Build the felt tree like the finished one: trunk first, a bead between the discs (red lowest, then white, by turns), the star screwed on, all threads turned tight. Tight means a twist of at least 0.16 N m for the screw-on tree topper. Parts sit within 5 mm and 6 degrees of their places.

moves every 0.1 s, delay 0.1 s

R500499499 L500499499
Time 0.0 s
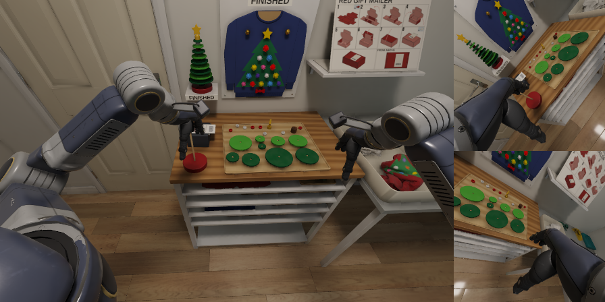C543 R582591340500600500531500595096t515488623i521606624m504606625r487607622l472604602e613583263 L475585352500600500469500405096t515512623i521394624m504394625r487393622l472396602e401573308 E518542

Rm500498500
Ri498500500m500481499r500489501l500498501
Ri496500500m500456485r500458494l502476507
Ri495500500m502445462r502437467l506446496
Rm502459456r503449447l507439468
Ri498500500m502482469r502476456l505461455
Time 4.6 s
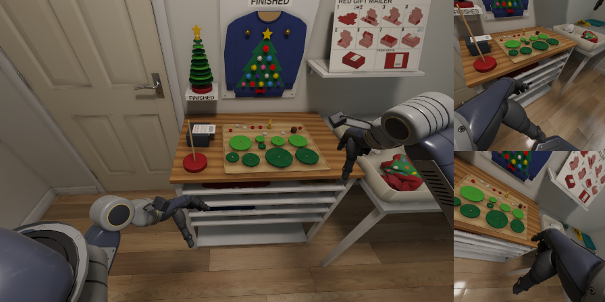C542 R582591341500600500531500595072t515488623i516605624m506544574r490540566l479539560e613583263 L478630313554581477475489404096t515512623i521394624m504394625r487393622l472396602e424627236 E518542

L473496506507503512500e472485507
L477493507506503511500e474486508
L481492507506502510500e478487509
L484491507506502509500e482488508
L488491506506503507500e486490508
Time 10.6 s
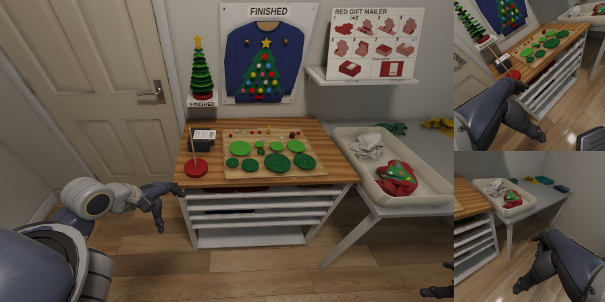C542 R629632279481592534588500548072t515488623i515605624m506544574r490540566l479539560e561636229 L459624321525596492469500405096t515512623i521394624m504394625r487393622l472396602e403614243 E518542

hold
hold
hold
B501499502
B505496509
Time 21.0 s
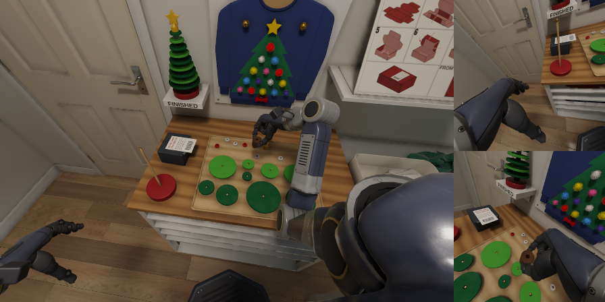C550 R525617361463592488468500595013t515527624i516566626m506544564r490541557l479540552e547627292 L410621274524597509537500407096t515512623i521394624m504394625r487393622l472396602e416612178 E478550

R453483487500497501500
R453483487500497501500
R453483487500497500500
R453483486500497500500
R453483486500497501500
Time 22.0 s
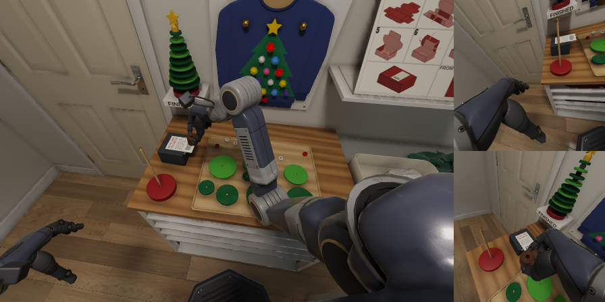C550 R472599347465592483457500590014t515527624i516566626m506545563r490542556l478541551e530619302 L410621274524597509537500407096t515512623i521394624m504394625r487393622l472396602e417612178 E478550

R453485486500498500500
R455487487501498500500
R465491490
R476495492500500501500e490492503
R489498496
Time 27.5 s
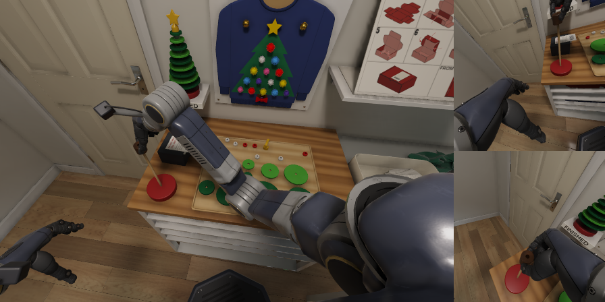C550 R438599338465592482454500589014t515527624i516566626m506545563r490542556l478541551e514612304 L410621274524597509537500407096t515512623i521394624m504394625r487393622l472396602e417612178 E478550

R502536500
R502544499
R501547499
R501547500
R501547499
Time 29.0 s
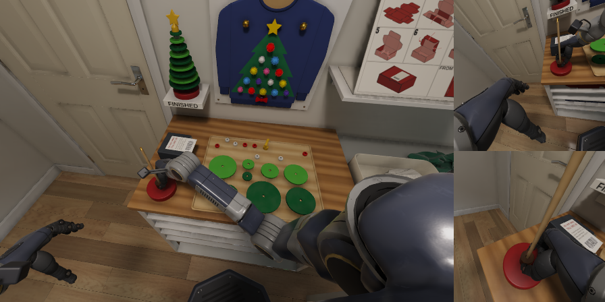C550 R437651338465592482454500589014t515527624i516566626m506545563r490542556l478541551e531628283 L410621274524597509537500407096t515512623i521394624m504394625r487393622l472396602e417612178 E478550

R502497500t500499500i500501500r500499500
R504495501t500498500i500502500r500499500
R512487505t500497500i500503500
R522478510t500496500i500504500
R532473512t500489500i500511500m500499505r500500503l500500503
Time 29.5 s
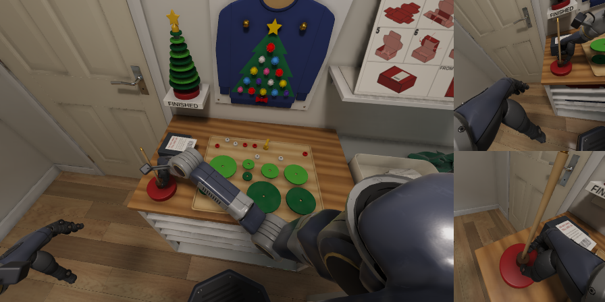C550 R441647340465592482454500589019t515523625i515569626m506545563r490542556l478541551e531628284 L410621274524597509537500407096t515512623i521394624m504394625r487393622l472396602e417612178 E478550

R538472511500501500500t500482500i500518500m500499506r500499504l500499503
R539477506500506499500t500477500i500524500m500500506r500499508l501498506
R538485501500511497500t500476499i500522499m500500506
R538491496500515497500t500481498i500518498m500500505l500500503
R538495493499517497500m500499504r500500502l500500502
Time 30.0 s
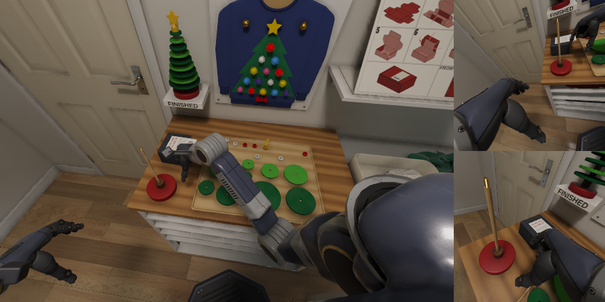C550 R461635344465593487465500594062t515495625i515598625m506544571r490540564l479539557e536630281 L410621274524597509537500407096t515512623i521394624m504394625r487393622l472396602e417612178 E478550

R538499491499517497500l500500502
R538501490500517496500m500500501r500500501
R539501490500518496500
R538500490499518497500
R538500490499518497500
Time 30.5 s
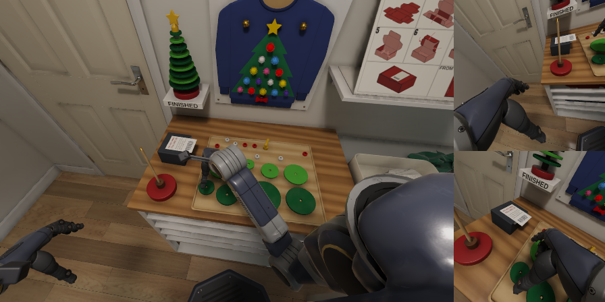C550 R484635339468595498502502600072t515488623i515605624m506544574r490540566l478539559e543633267 L410621274524597509537500407096t515512623i521394624m504394625r487393622l472396602e417612178 E478550

R538501490500517496500
R538501490500517496500
R538500489499518496500
R538500490499518496500
R538501490500517497500
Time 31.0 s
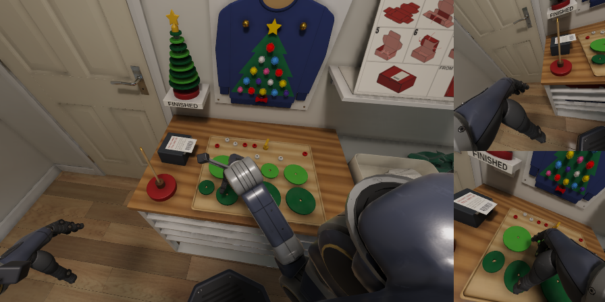C550 R503635335475597506532502595072t515488623i515605624m506544574r490540566l478539559e547633259 L410621274524597509537500407096t515512623i521394624m504394625r487393622l472396602e416612179 E478550

R537502490500517497500
R536502490500517496500
R533504492500517496500
R531509492499517497500
R531518492499512498500
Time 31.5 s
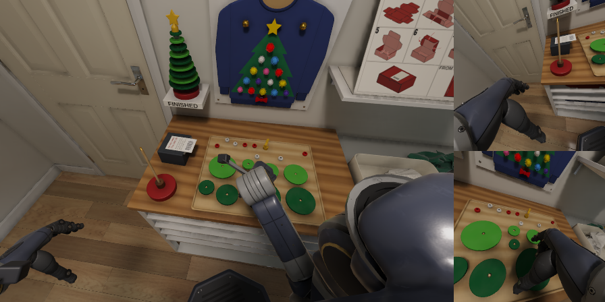C550 R522637330484598513561499579072t515488623i515605624m506544574r490540566l478539559e551632250 L409621274524597509537500407096t515512623i521394624m504394625r487393622l472396602e416612179 E478550

R531525492500506498500
R524525493500503499500
R515520496
R507512498
hold
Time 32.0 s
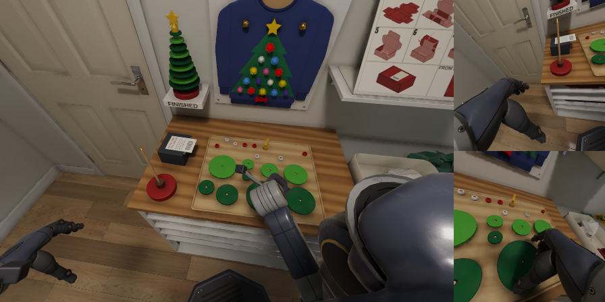C550 R535649327487598514568499573072t515488623i515605624m506544574r490540566l478539559e555628235 L409621274524597509537500407096t515512623i521394624m504394625r487393622l472396602e416612179 E478550

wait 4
R500500500
hold
R500500500
hold
hold
Ri500501500
Rt500497499i501505498m499501505r500500501
Rt499489495i503513494m498510522r499501515l501499506
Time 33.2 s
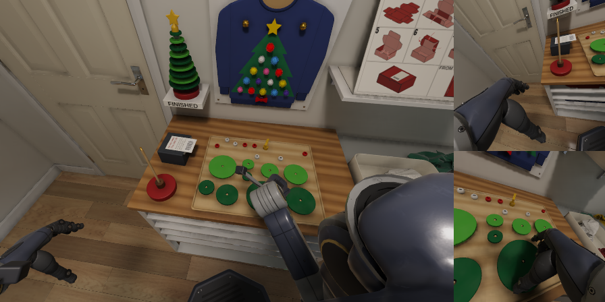C550 R535649327487598514568499573072t515488623i515606624m506544574r490540566l478539559e555628234 L409621274524597509537500407096t515512623i521394624m504394625r487393622l472396602e416612179 E478550

Rt499482490i504519489m497544540r497524542l499505529
Rt503480486i505519487m498577530r496565545l495539545
Rt503486488i503515487m497575509r498581524l487576525
Ri502508491m502546493r501561500l490576498
Rt497498497m501517493r502527492l498545483
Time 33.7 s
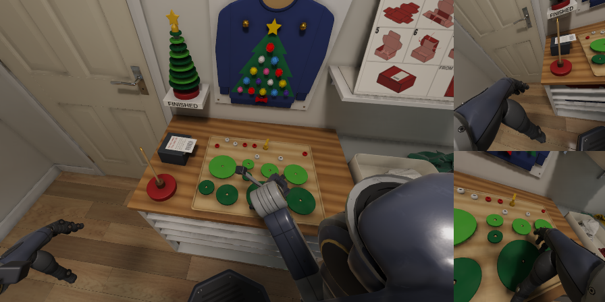C550 R535649327487598514568499573096t517466610i520625612m503613615r486597616l471575606e555628234 L409621274524597509537500407096t515512623i521394624m504394625r487393622l472396602e416612179 E478550

Rt498499499r501514493l502517485
R500501500t499503503i500497503m500498503r500505498l503504495
R500510500t500502502i500497502m500499501
R501518499t500502502i500497502m500497502
R501521499t500501501
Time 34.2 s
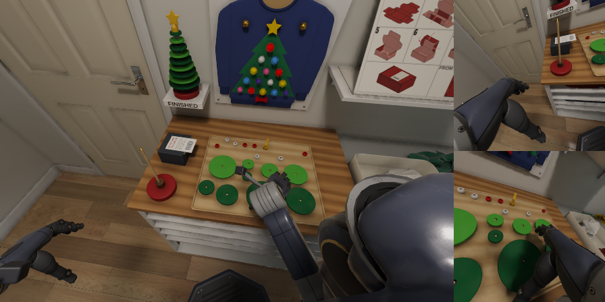C550 R535652327487598514568499573096t515466609i521627610m504628610r488628607l471620589e556627232 L409621274524597509537500407096t515512623i521394624m504394625r487393622l472396602e416612179 E478550

R501520499
R501512499
hold
hold
R500499500
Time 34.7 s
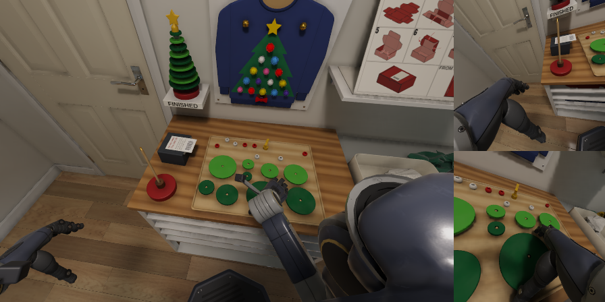C550 R535659327487598514568499573096t515467610i521626610m504627611r488627607l471620589e557626230 L409621274524597509537500407096t515512623i521394624m504394625r487393622l472396602e416612179 E478550

Rt500503502i500497503m500497503r500497503l501495505
R500500500t500505504i500496504m500496504r500496504l501494506
R501501500i500495504m500496504r500496504
Rt500503502i500494504m500495504r499495504l500495504
Rt500502501i500494504m500495504r499494504l500495504
Rt500502501i500495504m500495504r500494504l500495504
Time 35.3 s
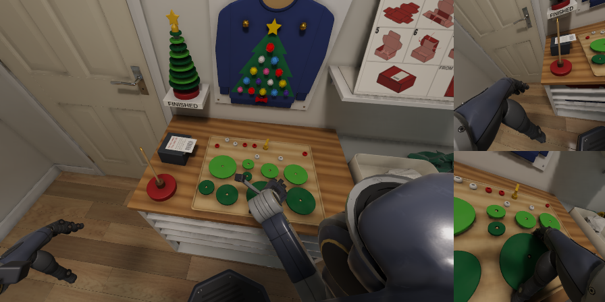C550 R535659327487598514568499573096t515472614i521620615m504621616r488622612l472612597e557626231 L409621274524597509537500407096t515512623i521394624m504394625r487393622l472396602e416612179 E478550

R500500499t500503502i500496503m500495504r500495504l500496503
Rt500504502m500494503r500495503l500494504
Rt500499499i501500500m500494503r500495503l500493504
Rm500494503r500494503
Rl500498501
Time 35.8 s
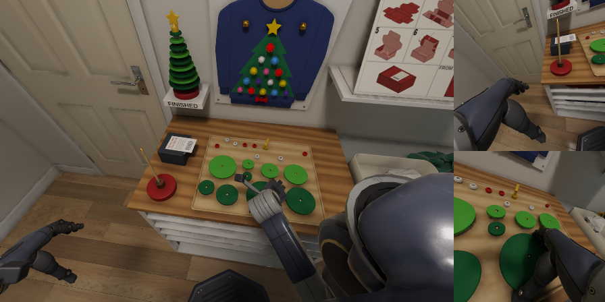C550 R535659327487598514568498573096t515474615i521618617m504615621r487613618l472603603e557626231 L409621274524597509537500407096t515512623i521394624m504394625r487393622l472396602e416612179 E478550

Rm500494503r500496503l500501500
Ri499500500m500493503r500496502
Rm500493503r500495502
Rm500492503r500498500l500498501
R500501499l500497502
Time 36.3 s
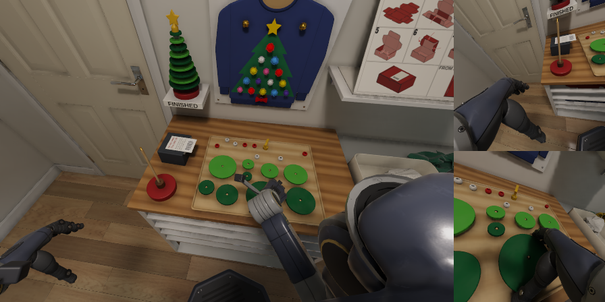C550 R535658327488598515568497573096t515473614i521618617m504613623r487609621l472603603e557626231 L409621274524597509537500407096t515512623i521394624m504394625r487393622l472396602e416612179 E478550

R500499499m500492502
R500496499t500500501i500498501m500496500r500501500l500503498
R499490499t500505502i500495502m500496500
R496476500t500509505i500493503m500495501r500499500
R492463501t500512505i500493503m500493502r500498501
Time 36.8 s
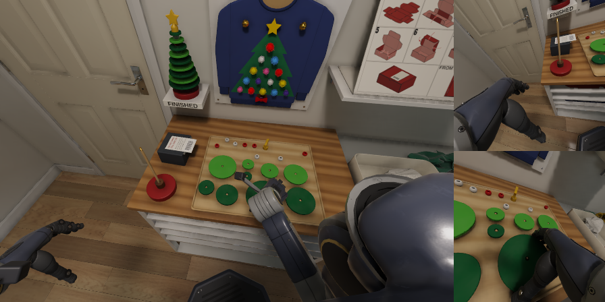C550 R534655327487598514568498573096t515476616i521614619m504611623r487610620l472601604e556626231 L409621274524597509537500407096t515512623i521394624m504394625r487393622l472396602e416612179 E478550

R486458502500497500500m500494501
R481459504500494500500t500508502i500495502m500495501l500502499
R478466505500489501500t500494498i500502500r500497501l500496502
R476473506501484501500t500499501i500501501m500494500r500495500
R473477506501482501500t500499501i500500501l500497502
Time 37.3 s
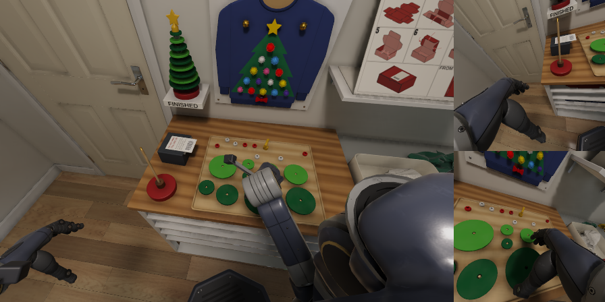C550 R525634329485598513558498581096t515484620i521609622m504602626r487606622l472599605e552632247 L410621274524597509537500407096t515512623i521394624m504394625r487393622l472396602e416612179 E478550

R470479506500482501500t500503502i500496503m500496500r500495500l500498501
R468480507500482501500t500503502i500495503m500495500r500494500l500498501
R468481507500482501500t500503502i500495502m500495500r500494500l500496502
R468481507500482502500t500504502i500495502m500495500r500495500l500496502
R468480507501482502500t500505502i500495501m500495500r500494500l500496502
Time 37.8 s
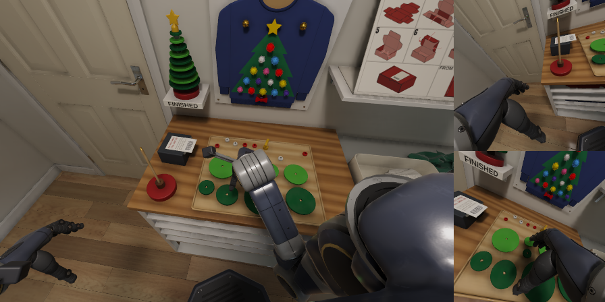C550 R507623333480598507527499596096t515487623i520602625m504594625r487597621l472594607e544633264 L410621274524597509537500407096t515512623i521394624m504394625r487393622l472396602e417612179 E478550

R468480506501482501500t500505501m500495500r500494500l500495502
R468480506501482501500i501497500m500495500r500495500l500495501
R469480507500483501500t500506500i501497499m500495500r500494500l500495501
R468480507500483502500t500506500i500497499m500495500r500495500l500496500
R468481507500482502500t500507500i500496500m500495500r500495500l500496500e486487530
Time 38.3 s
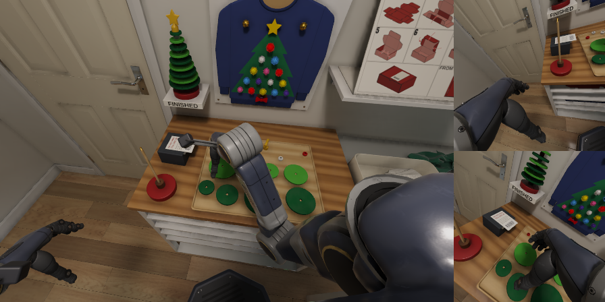C550 R488612337477597500493498600081t515495624i521596625m504586625r487588621l473586610e535629283 L410621274524597509537500407096t515512623i521394624m504394625r487393622l472396602e417612178 E478550

R468481507501482501500t500506500i500494500m500495500r500495500e487485529
R468481507501482501500t500506500i500494500m500495500r500495500l500496500
R467481506501483502500t500506500i500495500m500495500r500495500l500497500
R465483507500487502500t500506500i500494500m500495500r500495500l500497500
R463486508500491501500t500506500i500494500m500495500r500495500l500497500
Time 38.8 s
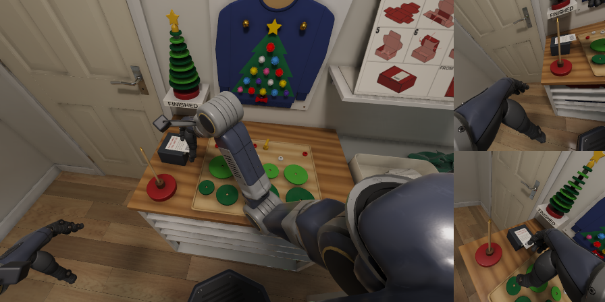C550 R469602340476597493461497592064t515505624i521589625m504578625r487581621l473580610e526621298 L410621274524597509537500407096t515512623i521394624m504394625r487393622l472396602e417612178 E478550

R468490506501495501500t500506500i500495500m500495500r500495500l500497500
R476494504t500506500i500495500m500495500r500495500l500497500
R488497502t500506500i500495500m500495500r500495500l500497500
Rt500506500i500495500m500495500r500495500l500496500
Rt500505500i500495500m500495500r500495500
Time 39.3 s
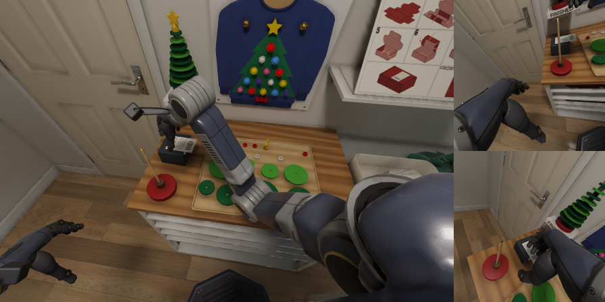C550 R456598343476597492455496589047t515513624i521580625m504571625r487573621l472576610e519614303 L410621274524597509537500407096t515512623i521394624m504394625r487393622l472396602e417612178 E478550

Rt500505500i500495500m500495500r500495500l500496500
Rt500505500i500495500m500495500r500495500l500496500
Rt500505500i500495500m500495500r500495500l500496500
Rt500504500i500495500m500495500r500495500l500495500
Rt500504500i500495500m500495500r500495500l500495500
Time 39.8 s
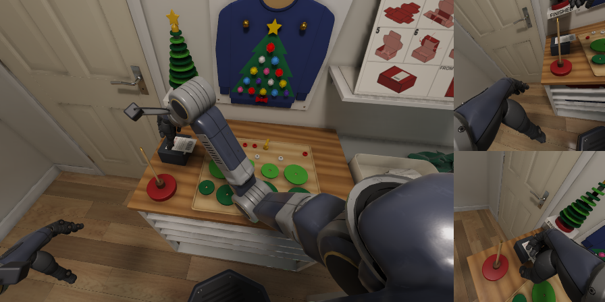C550 R456598343476597492455496589032t515521624i521573625m504563625r488565621l472570610e519614303 L410621274524597509537500407096t515512623i521394624m504394625r487393622l472396602e417612178 E478550

Rt500504500i500495500m500495500r500495500l500494500
R502500499t500504500i500495500m500495500r500495500l500494500
Rt500505500i500495500m500495500r500495500l500494500
Rt499505500i500495500m500495500r500495500l500494500
Rt499505500i500495500m500495500r500495500l500494500
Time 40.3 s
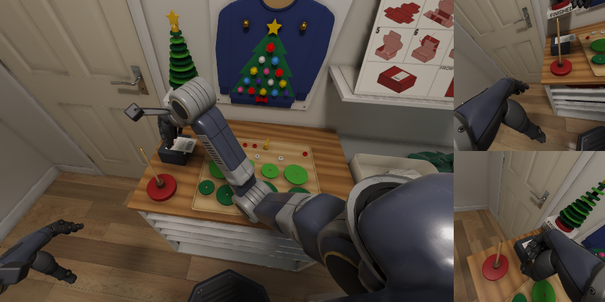C550 R456598343476597492455496589018t516527624i521565625m504555626r487557622l472560610e519614303 L410621274524597509537500407096t515512623i521394624m504394625r487393622l472396602e417612178 E478550

Rt500505500i500495500m500496500r500495500l501494500
Rt500505500i500495500r500496500l501495500
Rt500505500i500495500
Rt500505500i500495500
Rt500505500i500495500
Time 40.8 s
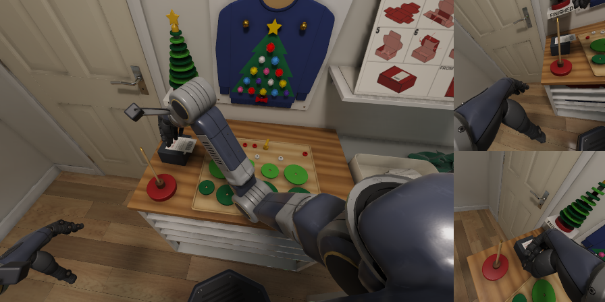C550 R456598343476597492455496589004t515534624i521557626m504550626r487551622l473553610e519614303 L410621274524597509537500407096t515512623i521394624m504394625r487393622l472396602e417612178 E478550

R504500499500501500500t500497500i500505500m500511500r500511500l499511500
R511504497500504500500t500487500i500515500m500519501r500515500l499516500
R520509495499509500500t500479500i500521500m500526500r500525500l499521500
R530513493499513499500t500474500i500523500m500525500r500525500l500523500
R536517492500516499500t500473500i500527500m500524500r500527500l498527497
